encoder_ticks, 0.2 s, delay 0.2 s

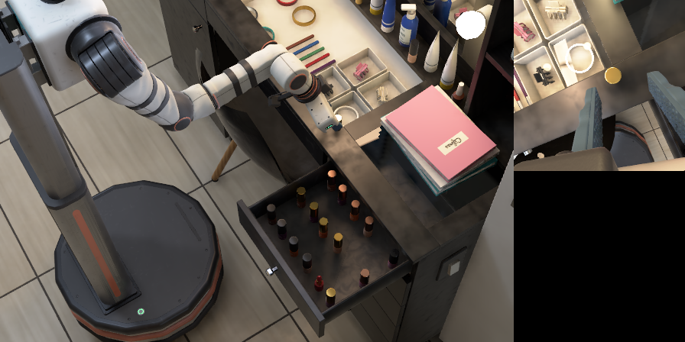R joints 16 -2 79 -6 -69 11, 522 -228 186, 43 -7 -90, -17 -99 0, 52. Torso joints 876. Camera -149 -1170 1888, 22 45 -86, 85 -52 -5
2232,2026,2941,1975,1260,2172,52,876

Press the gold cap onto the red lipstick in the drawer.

2294,2048,2760,1993,1381,2178,52,876
